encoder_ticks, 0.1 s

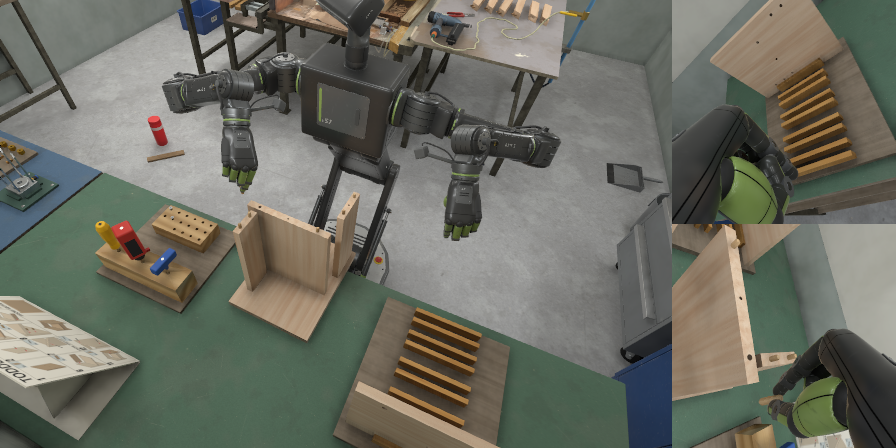R joints 91 35 -61 109 72 -89 18, 486 -89 1134, 19 -18 -96, 69 73 0, 0, tips 15 38 124, 17 56 126, 6 45 63, -10 43 56, -22 42 51. L joints 108 92 -81 131 75 -92 49, 362 402 1090, -3 10 -99, -96 -26 0, 0, tips 21 -44 81, 18 -47 124, 6 -43 74, -9 -40 66, -22 -39 60. Torso joints 415. Base. Camera 990 355 1778, -60 -23 -77, -42 91 6
3085,2450,1353,3293,2871,1033,2256,0,15,38,124,17,56,126,6,45,63,-10,43,56,-22,42,51,3281,3098,1122,3541,2896,1000,2601,0,21,-44,81,18,-47,124,6,-43,74,-9,-40,66,-22,-39,60,415,0,0,2048

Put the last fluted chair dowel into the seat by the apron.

3119,2376,1346,3241,2866,1012,2278,0,16,49,121,18,46,122,6,44,64,-10,43,56,-22,42,51,3281,3098,1122,3541,2896,1000,2602,0,21,-44,81,18,-48,125,7,-44,74,-9,-40,66,-22,-39,60,415,0,0,2048
